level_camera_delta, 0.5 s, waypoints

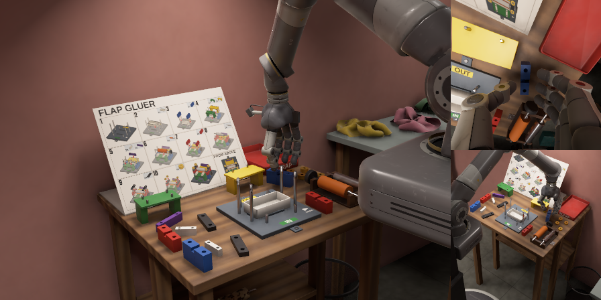R 139 469 1298, 3 100 4, 58 -5 81, 38, tips 0 -31 175, 30 30 178, 0 30 178, -30 30 178. Base. Camera 547, -1 32 95, 100 4 0

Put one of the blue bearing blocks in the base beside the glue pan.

R500531500500500500496t500502501i500498500m500498500r500498500 B500500500
